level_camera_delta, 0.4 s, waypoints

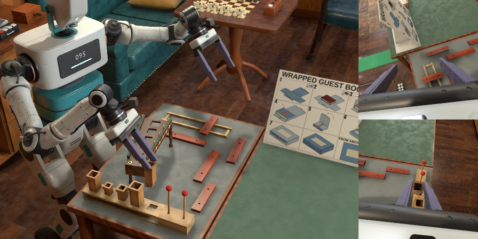R -104 978 1189, 55 80 -25, -42 0 -91, 33. L 161 945 1712, 50 79 -35, -58 0 -82, 128. Base. Camera 1196, -1 57 82, 100 1 0

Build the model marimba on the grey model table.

R492451580499501500490 L500500500 B500500500
